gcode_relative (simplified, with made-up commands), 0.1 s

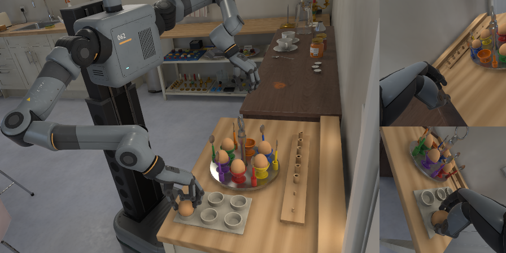R 522 -326 44, 15 -15 -98, 69 72 0, 35, tips 17 20 124, 26 71 125, 6 72 125, -13 40 64. L 460 198 162, 0 -1 -100, -100 0 0, 23, tips 17 -27 123, 25 -66 125, 6 -66 124, -13 -41 67. Base. Camera 971 -782 655, -56 66 -50, 81 57 -14

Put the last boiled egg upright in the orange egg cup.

T1 G91 G1 X0.0 Y0.0 Z0.0 A0.0 B0.0 C0.0 S19.2
T1 M100 (thumb) -0.4 0.9 0.0
T1 M100 (middle) 0.0 -1.2 -0.1
